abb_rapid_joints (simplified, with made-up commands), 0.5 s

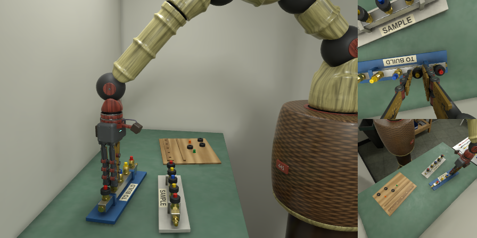R joints 9 49 28 63 0 41 21, 725 -101 931, 0 0 -100, 50 87 0, 27. Torso joints 410. Base. Camera 771 769 1333, -27 -93 -24, -96 27 3
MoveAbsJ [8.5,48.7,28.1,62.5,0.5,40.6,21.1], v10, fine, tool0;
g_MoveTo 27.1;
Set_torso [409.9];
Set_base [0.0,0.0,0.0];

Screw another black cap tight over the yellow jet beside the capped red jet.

MoveAbsJ [8.4,48.6,28.1,62.6,0.0,40.8,73.7], v10, fine, tool0;
g_MoveTo 17.3;
Set_base [0.0,-0.2,0.0];
